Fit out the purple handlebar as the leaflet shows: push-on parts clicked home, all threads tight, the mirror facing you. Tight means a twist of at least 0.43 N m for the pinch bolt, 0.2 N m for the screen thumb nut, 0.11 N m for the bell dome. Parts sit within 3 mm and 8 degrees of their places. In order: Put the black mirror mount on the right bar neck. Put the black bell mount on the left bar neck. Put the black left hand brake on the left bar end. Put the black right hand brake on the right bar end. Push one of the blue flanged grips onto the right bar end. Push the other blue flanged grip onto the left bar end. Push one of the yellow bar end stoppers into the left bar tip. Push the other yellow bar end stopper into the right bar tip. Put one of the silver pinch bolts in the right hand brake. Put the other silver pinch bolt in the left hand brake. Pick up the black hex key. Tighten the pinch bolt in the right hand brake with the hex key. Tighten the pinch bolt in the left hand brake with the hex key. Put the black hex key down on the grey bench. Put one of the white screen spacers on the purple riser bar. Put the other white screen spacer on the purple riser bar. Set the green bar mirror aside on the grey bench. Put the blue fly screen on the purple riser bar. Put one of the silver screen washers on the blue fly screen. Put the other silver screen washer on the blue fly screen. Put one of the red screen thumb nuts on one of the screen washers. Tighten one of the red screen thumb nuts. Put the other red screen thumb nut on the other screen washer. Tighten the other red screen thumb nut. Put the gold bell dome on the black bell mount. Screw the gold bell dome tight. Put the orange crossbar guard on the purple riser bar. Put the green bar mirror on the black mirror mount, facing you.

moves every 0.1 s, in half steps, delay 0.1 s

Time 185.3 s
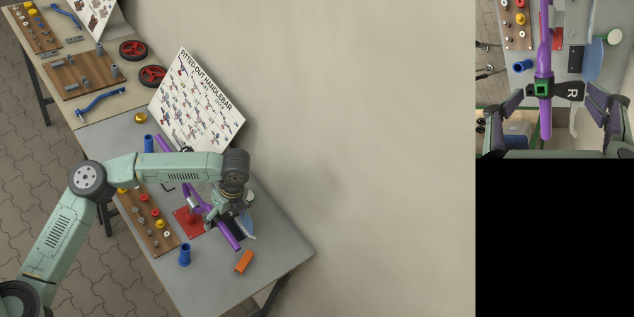C551 R528764404499600499582501558104e441727402

R500468500
R500480500
hold
hold
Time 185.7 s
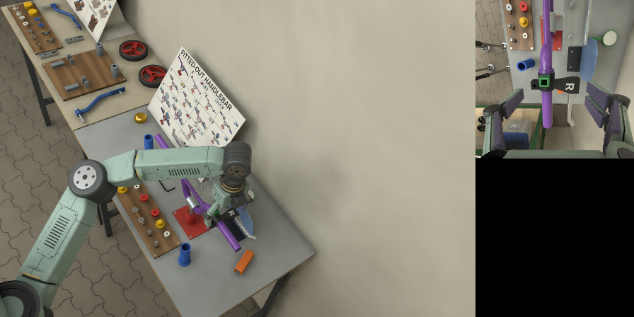C551 R528757405500600499582501558104e442724400

hold
R485480508498500493460
R465460512497500482460
R438456507495502472460e396506531
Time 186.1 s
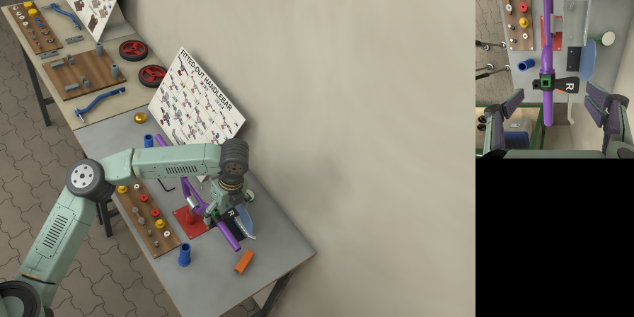C551 R526754405503600498582499558100e441724401

R419468495494504465460e368528538
R412496481489506461466e349554538
R409520468485508460500e345582531
R411536459478512465500
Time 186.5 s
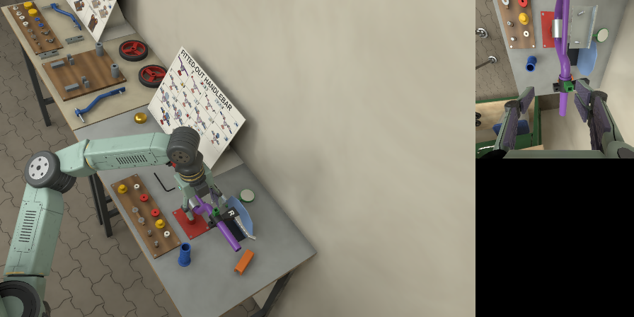C551 R509750403529595493581480555067e414729408

R417546459471514466500
R424558465464514471500
R435568474459514477500
R455582490454512483500
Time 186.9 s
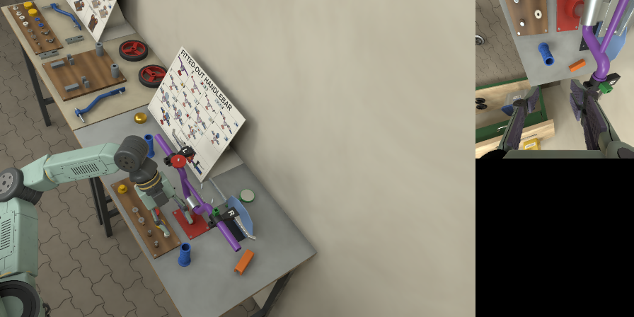C551 R492760395549582471580472554055e387753410

R481588507450512488500
R506588521447510491500
R520584531447508493500e536604486
R528580535450506496500
